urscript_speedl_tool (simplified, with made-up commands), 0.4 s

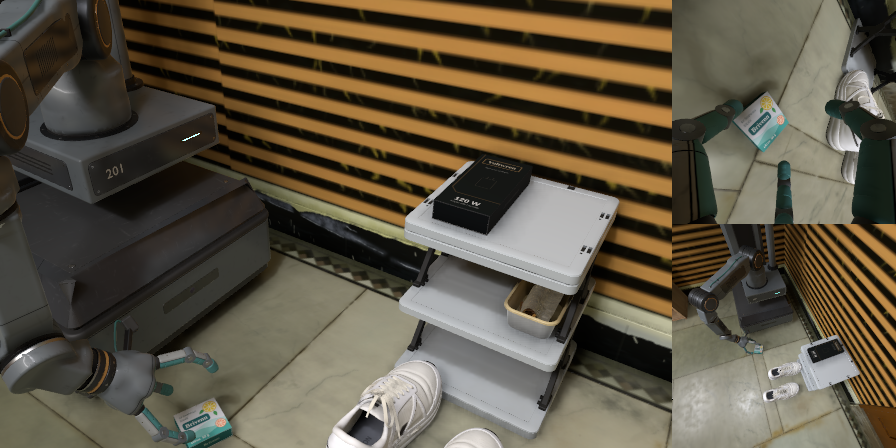R -234 705 627, 60 71 36, 75 -35 -56, 103, tips 0 -60 147, 51 30 147, -52 30 147. Camera 794, 0 53 85, 100 0 0

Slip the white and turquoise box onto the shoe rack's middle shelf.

speedl(in_tool([-0.008, -0.005, 0.003, -0.01, 0.01, 0.01]), a=5)
rq_move(69)
set_thumb([0.000, 0.000, 0.000])
set_index([0.000, 0.000, 0.000])
set_middle([0.000, 0.000, 0.000])
